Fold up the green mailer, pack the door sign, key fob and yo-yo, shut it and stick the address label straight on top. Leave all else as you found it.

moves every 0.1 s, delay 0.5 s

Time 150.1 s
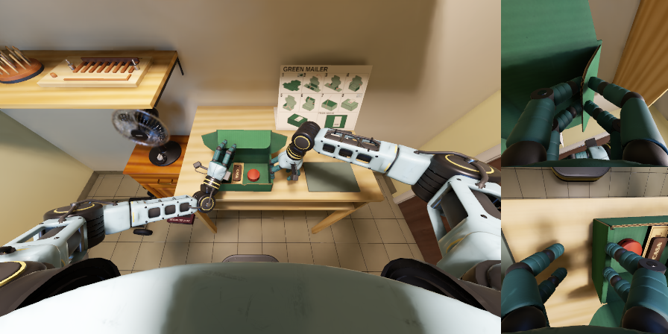C558 R529650336482598500402482502050t518467631i519533631m481533631r481467631e598579291 L479627353538470587500406467000t518510630i519497629m481493632r481506630e402602274 E500558

L499492488488501500500t500501500i500499500m500499500r500501500
L499484485483501500500t500503500i500497500m500497500r500503500
Rm500499500 L499479485480500500500t500505500i500496499m500496499r500505500
L498474489476500500500t500519501i500478500m500478498r500519500
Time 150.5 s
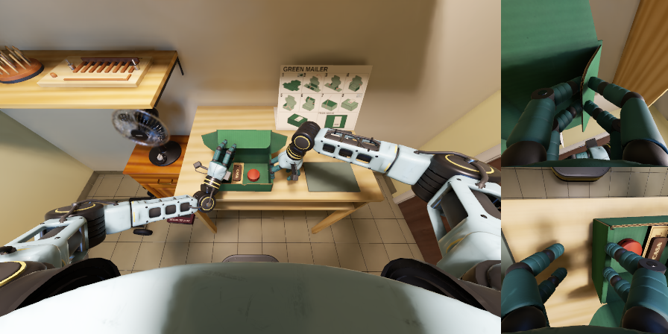C558 R529650336482598500402482502050t518467631i519533631m481533631r481467631e598579291 L479627353538470587500406467000t518510630i519497630m481493632r481505630e402602274 E500558

R500503499 L499471491473500500500t501524500i500473500m500476498r500529499
R500495499 L499470492471501500500t501516501i500477501m500480499r500530498e476468502
R500486499 L499470490470501500500m500490499r500515499
R502475500501498500500m500500501 L496471485472501500500r500502501
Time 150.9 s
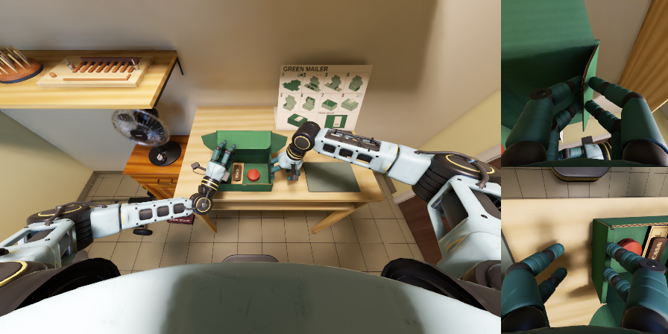C558 R529650336482598500402482502050t518467631i519533631m481533631r481467631e598579290 L479624349538484591501402483004t518514630i519494630m481490633r481510630e396598270 E500558

R505466501502495502500i500501500m500501500e511484498 L493473479473501500500r500495501
R513461505506486508500i500502500e521481489 L486480480473502500500
R521459508510477514500 L478486487472504499500i500499500
R526463510512471517500 L467493495471507497500
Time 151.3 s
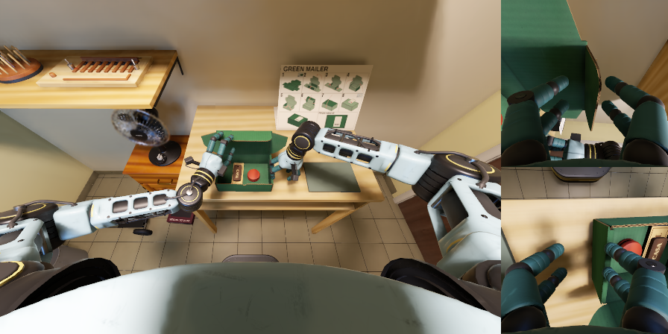C558 R529649335483598500402483502049t518467631i519532631m481532631r481467631e598578290 L478615346538513592500401514048t519534631i519469631m481468631r481538630e388588269 E500558

R527467510513470516500 L458497501471509494500
R524471509514470515500 L451497505472509492500
R520474511515469513500 L450496508471507490500
R517477513517467511500 L453496509469505489500
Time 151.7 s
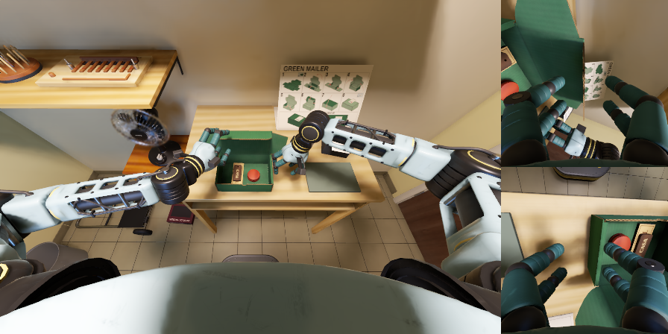C558 R532637337475597502404476488049t518467631i519532631m481533631r481467631e604573287 L474608340540541582501410544050t519533631i519468631m481467631r481534631e381576268 E500558

R512482517519466508500 L464499512468502489500
R507486521520467506500 L477503515467498490500
R502490524521469504500 L488510520468493490500
R498492526522470503500 L493516526468487491500
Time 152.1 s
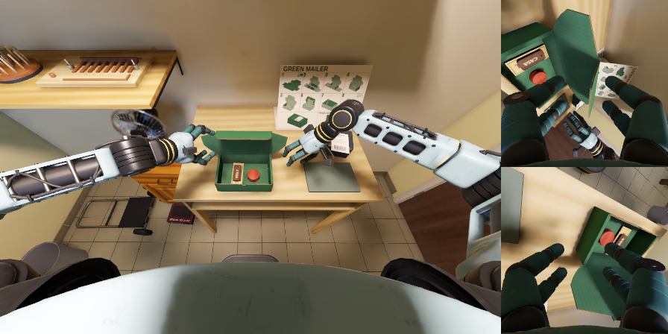C558 R540627341457590505419465452050t518467631i519533631m481533631r481467631e612570279 L460609341550562560503429571050t519533631i519467631m481467631r481533631e374562259 E500558

R493494528523471502500 L496522531468481493500
R488496529523472502500 L499525534469476495500
R488497524519478501500e485503516 L500522529476478498500
R491498515513486501500 L501515519485484499500
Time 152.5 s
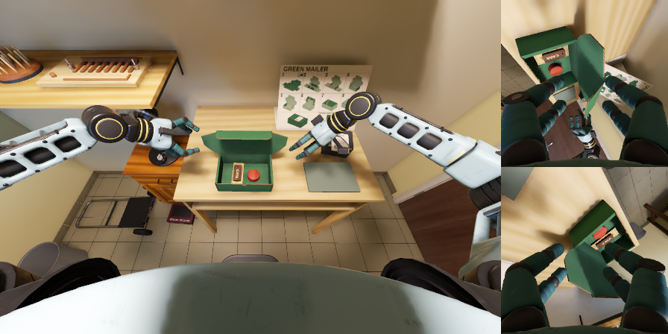C558 R543621347448585506446473420050t518467631i519533631m481533631r481467631e612570279 L450610345557574536495459591050t519533631i519467631m481467631r481533631e375561263 E500558

L501508509493491500500
R498499501503498500500
hold
R500500499 L500500499500499501500
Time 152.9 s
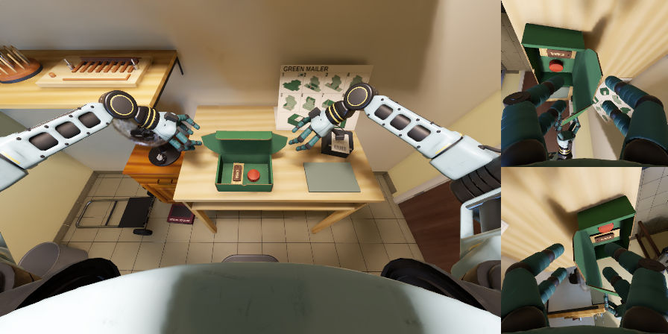C558 R540620357443582509475494403050t518467631i519533631m481533631r481467631e607572284 L449618355557579522472494596050t519533631i519467631m481467631r481533631e382565275 E500558

hold
hold
hold
R495505498501501500500t500505500i500495500m500495500r500505500 L504505499501500500500t500495500i500505500m500505500r500495500
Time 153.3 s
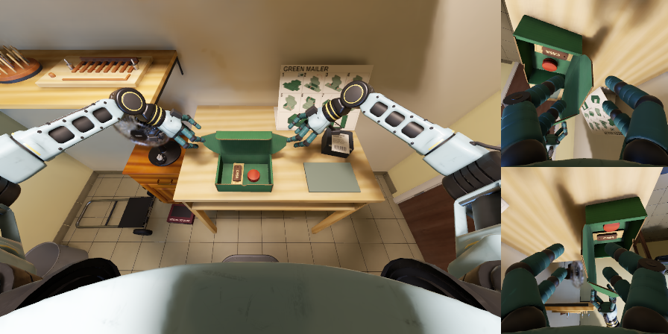C558 R538620359443581511481500402050t518467631i519533631m481533631r481467631e606572285 L449620358555581521464500593050t519533631i519467631m481467631r481533631e384566278 E500558

R490511498502502500500 L507511499502500500500
R486517498502503500500i500495500m500495500 L511517501t500495500m500505500e506505507
R485520500502502500500t500505500i500495500m500495500r500504500 L513520502502500500500t500495500i500505500m500505500r500495500e507505508
R484523501t500505500i500495500m500495500r500504500 L515522504t500495500i500505500m500505500r500496500
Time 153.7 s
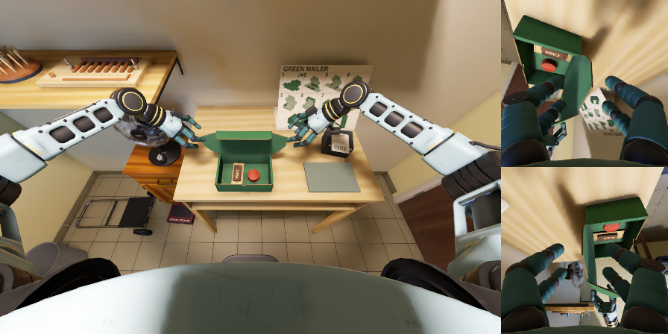C558 R538620359443581511481500402050t518467631i519533631m481533631r481467631e606572285 L449620358555581521464500593050t519533631i519467631m481467631r481533631e384566278 E500558

R483523503501501500500t500505500i500495500m500495500r500504500 L516523505t500495500i500505500m500505500r500496500
R486519502t500505500i500494500m500495500r500504500 L513519504t500495500i500505500m500505500r500496500
R491513501t500505500i500495500m500495500r500504500 L509513502t500495500i500505500m500505500r500496500
Rt500505500i500495500m500495500r500504500 Lt500495500i500505500m500505500r500496500
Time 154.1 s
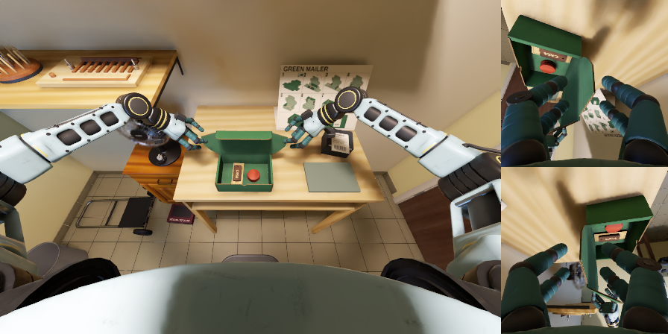C558 R535624359443581514479501402040t518472631i519528631m481528631r481472631e605574285 L452624359555581523464498593040t519528631i519472631m481472631r481528631e385567280 E500558

Rt500505500i500495500m500495500r500504500 L502502499500499500500t500495500i500505500m500505500r500496500
R499500498500501500500t500505500i500495500m500495500r500504500 L501500499500498500500t500495500i500505500m500505500r500496500
R499500498500502500500t500505500i500495500m500495500r500504500 L501499498500497500500t500494500i500505500m500505500r500496500
Rt500505500i500495500m500495500r500504500 L501499498500497500500t499500500i500505500m500505500r500496500
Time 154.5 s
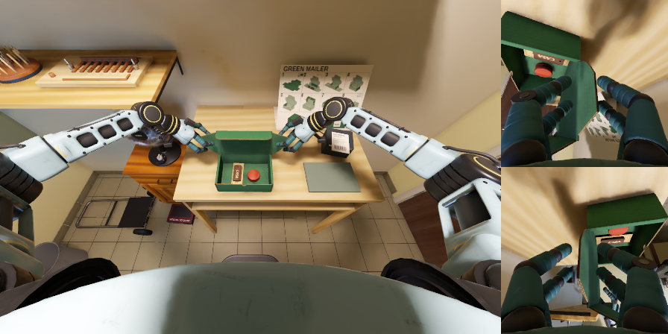C558 R530631360443581514478502402027t518479631i519522631m481523631r481476631e602577287 L456631360555581523464498593028t519522631i519478631m481477631r481524631e388570282 E500558

R500499498500502500500t500505500i500495500m500495500r500498500 L500499498500497500500i500505500m500505500r500496500
R501499497500503500500t500505500i500495500m500495500 Li500505500m500505500r500496500
R501499497500504500500t500499500i500495500m500495500 L500499497501498500500i500505500m500505500r500501500
R500499496500506500500i500495500m500495500 L500499496t501500500i500505500m500500499
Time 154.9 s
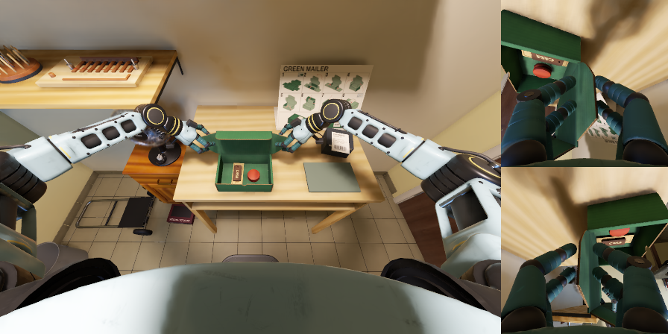C558 R529632360443581515477502403016t518484631i519517631m481517631r481481631e602578287 L457632360554581524462498593017t519516631i519483631m481483631r481519631e388570283 E500558

R499500494501510500500i500495500m500500499 L500500494i500505500
R498500492500515501500i500495500m500501500 L501500492i500505500
R498500489500521501500t500505498i500495497m500493497r500505499 L502500490499498500500i500505500m500499500
R496500487500528500500t500513495i500485492m500482492r500516495 L504500487499487500500t500492497i500509496m500510497r500490497
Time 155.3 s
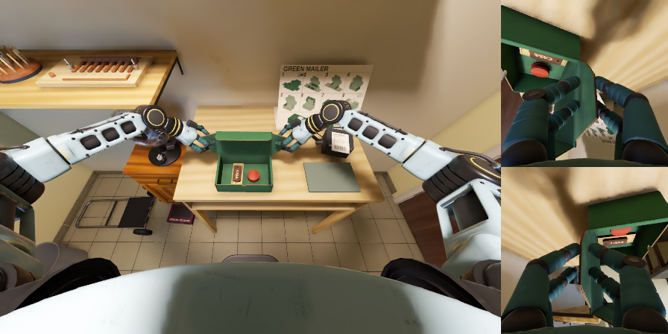C558 R529632359444581517474502403006t518489631i519511631m481512631r481480631e602578286 L457632360554581526460498592013t518518632i519488631m481487631r481516631e388570282 E500558

R494500485500535500500t500519491i500478485m500472485r500526489 L506500485499474500500t500485494i500517490m500520491r500479492
R491500484500541501500t500519491i500479486m500472484r500524488 L509500484500461499500t500480491i500523484m500527485r500472486
R489500485500544502500m500476486r500515492 L511500484500454499500i500519487m500523487r500479489
R488499487500546502500i500481488r500513493 L514499486500452498500r500485492
